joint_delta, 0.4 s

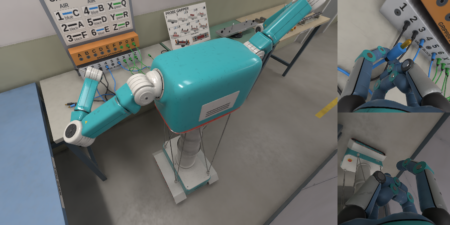R joints 8 131 -53 116 -61 56 2, 164 -595 938, -29 -1 -96, -94 17 28, 0, tips 0 18 95, 15 0 123, 0 -16 67, -15 0 123. L joints -2 62 4 128 -143 64 38, 462 440 963, 79 4 -61, 61 5 79, 0, tips 0 -18 95, 15 0 124, 0 16 67, 2 0 115. Torso joints 447. Base. Camera -427 401 1597, 55 -29 -78, -45 -89 1

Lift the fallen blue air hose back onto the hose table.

R500500500500501501499500t500505489i500500500m500500509r500500500 L621477387386479660612500t500494490i488500494m500501509r505500497 B500500500
